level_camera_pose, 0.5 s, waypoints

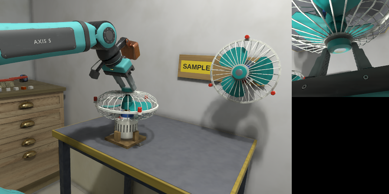R -63 114 748, 38 77 52, -81 0 59, 46. Camera 1185, 1 20 98, 100 -6 0
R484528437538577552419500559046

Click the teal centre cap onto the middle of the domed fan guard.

R484531437537577552419500559037
